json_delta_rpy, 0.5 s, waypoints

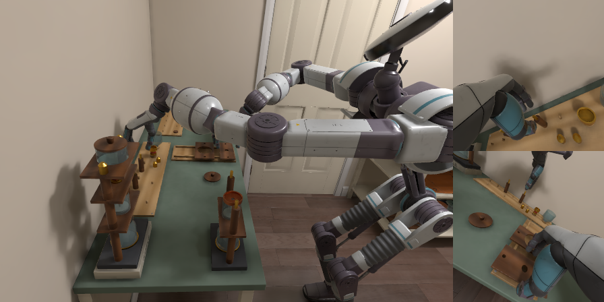R 609 -342 52, 1 -1 -100, 100 3 1, 78, tips 21 9 153, 34 107 154, 9 107 154. L 988 -167 122, 0 1 -100, -99 -14 0, 32, tips 21 -32 153, 34 -84 154, 9 -85 155. Base. Camera 745 845 679, -10 -87 -49, -99 7 8

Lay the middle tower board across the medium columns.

{"right": {"position": {"x": 0.8, "y": -0.8, "z": -13.6}, "rotation": {"roll": -0.5, "pitch": 0.4, "yaw": -0.5}, "grip": 0.66, "thumb": {"thumb_x": 0.1, "thumb_y": -0.5, "thumb_z": 0.0}, "index": {"index_x": 0.0, "index_y": 0.2, "index_z": 0.0}, "middle": {"middle_x": 0.0, "middle_y": 0.2, "middle_z": 0.0}}, "left": {"position": {"x": 2.7, "y": -0.9, "z": -13.1}, "rotation": {"roll": 0.0, "pitch": -0.1, "yaw": 0.0}, "thumb": {"thumb_x": 0.2, "thumb_y": 0.0, "thumb_z": 0.0}}, "base": {"forward": 0.1, "left": 0.0, "turn_left": 0.0}}
